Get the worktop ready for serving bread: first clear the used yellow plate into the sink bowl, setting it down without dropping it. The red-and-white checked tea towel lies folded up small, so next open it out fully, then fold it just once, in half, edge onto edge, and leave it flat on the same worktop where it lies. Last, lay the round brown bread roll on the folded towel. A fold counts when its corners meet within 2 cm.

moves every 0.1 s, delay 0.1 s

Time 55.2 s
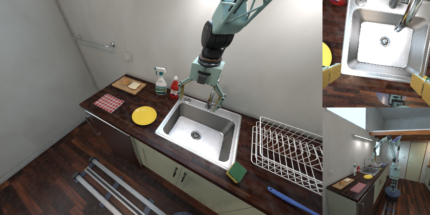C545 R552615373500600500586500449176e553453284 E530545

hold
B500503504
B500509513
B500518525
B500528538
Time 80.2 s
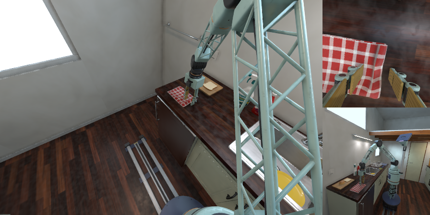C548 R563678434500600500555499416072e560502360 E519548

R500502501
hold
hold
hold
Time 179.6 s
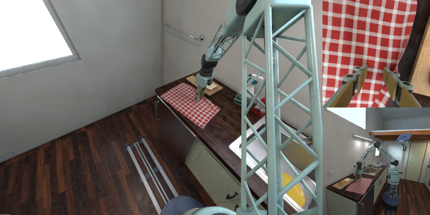C548 R586679444505600504575493566053e572507362 E519548

R506502506499500501516
R507502506
R507502505500501501517
R506503505
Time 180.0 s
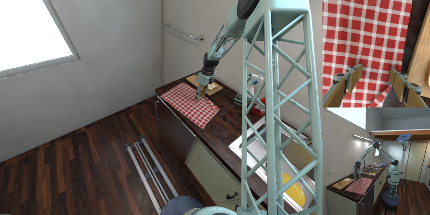C548 R589679447504600503575496566080e575509363 E519548

R506502506500500500500
R504502505
R503502503500500500500
hold
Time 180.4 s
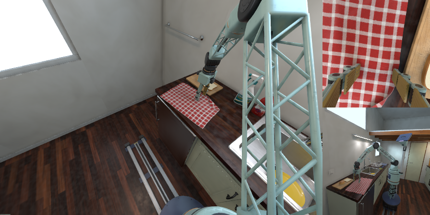C548 R591680448503600502575497566090e576511364 E519548

hold
hold
R500489500501500499490
R500478499501501499490
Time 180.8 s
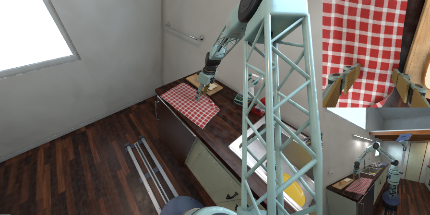C548 R591679448502600502575497566090e577512364 E519548

R502474492501507498475
R504482486501514498463
R506491482500518497500
R506495480500519497460
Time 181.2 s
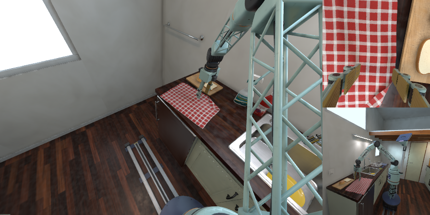C548 R593670443506600503586493551090e576502358 E519548

R506499481500519497500
R507500480500519497460
R507500480500519497460
R507500480500519497460
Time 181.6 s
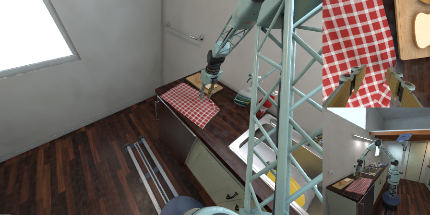C548 R595670436510599503595490528051e575499355 E519548

R506501480500519497471
R506506481500518497481
R505516485499513498500
R504524489499508499500
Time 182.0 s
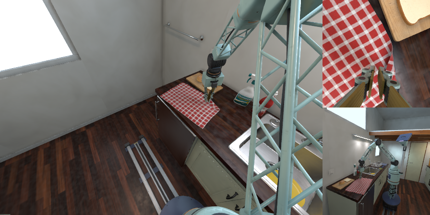C548 R598673427514599501599486500010e575497354 E519548

R503524494
R502516498500501500512
R502507500500500502500
R505502500500500503525
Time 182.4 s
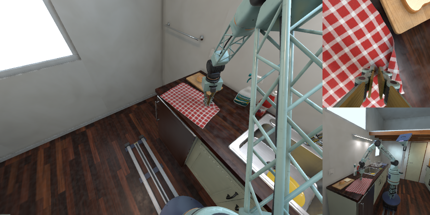C548 R599680426513599500599487497014e577501357 E519548

R508501500500500504500
R508501500500500504520
R508501500500499504500
R508501500500499503515
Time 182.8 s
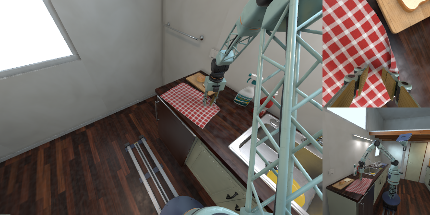C548 R602679426509600499600491497047e580501356 E519548

R509501499500500502500
R508501500500500502515
R508502500
R508502500500500500516
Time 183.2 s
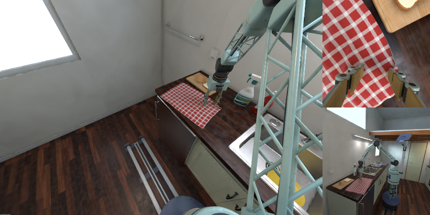C548 R606679426505600500600495497074e586501355 E519548

R508502499500500500500
R508502499500500500516
R508502499
R507502500500500500516
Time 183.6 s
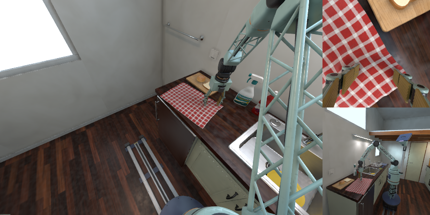C548 R609680425504600500600496497099e587502355 E519548

R508503500
R508502500
R506502500500500500500
R503500500
